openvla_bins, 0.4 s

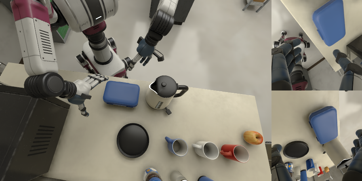R -186 24 566, 29 16 94, 37 -93 4, 126, tips 0 -93 133, 23 92 135, 0 92 135, -23 92 135. L 6 -140 647, -40 49 77, -59 51 -63, 79, tips 0 51 146, 23 -46 147, 0 -46 147, -23 -46 147. Camera 1633, 3 -35 -94

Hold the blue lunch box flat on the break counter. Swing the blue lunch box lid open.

123 126 190 106 155 90 255 128 128 128 128 128 128 128 128 128 128 128 128 89 165 166 101 110 89 166 128 127 128 128 128 128 128 128 128 128 128 128
